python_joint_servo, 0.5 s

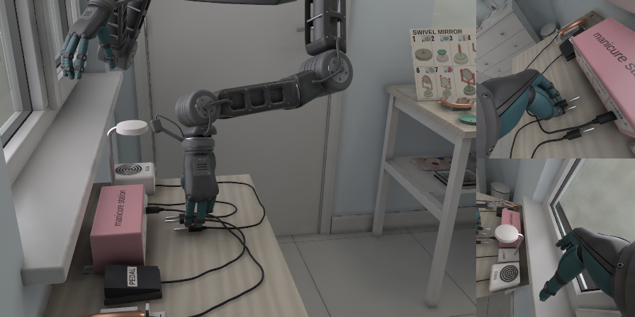R joints 11 19 -26 135 4 -103 33, 437 -140 295, 0 0 -100, 100 0 0, 96, tips 15 -12 123, 21 106 124, 4 106 125, -13 107 122. L joints 19 17 -33 83 3 -80 76, 541 182 42, -12 -22 -97, -71 -67 24, 8, tips 14 -35 124, 24 -58 126, 6 -57 125, -10 -42 57. Torso joints 457. Camera 1265 671 539, -82 -43 -39, -47 88 1
right.servo_j([0.199, 0.332, -0.455, 2.350, 0.077, -1.804, 0.569])
right.gripper.move(0.096)
right.move_thumb(0.015, -0.012, 0.123)
right.move_index(0.021, 0.106, 0.124)
right.move_middle(0.004, 0.106, 0.125)
right.move_ring(-0.013, 0.107, 0.122)
left.servo_j([0.330, 0.289, -0.579, 1.443, 0.045, -1.398, 1.325])
left.gripper.move(0.008)
left.move_thumb(0.014, -0.035, 0.124)
left.move_index(0.024, -0.058, 0.126)
left.move_middle(0.006, -0.057, 0.125)
left.move_ring(-0.010, -0.042, 0.057)
torso.move(0.457)

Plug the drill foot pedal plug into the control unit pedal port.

left.servo_j([0.345, 0.266, -0.582, 1.424, 0.047, -1.411, 1.326])
left.gripper.move(0.000)
left.move_thumb(0.016, -0.053, 0.118)
left.move_index(0.023, -0.049, 0.123)
left.move_middle(0.005, -0.051, 0.122)
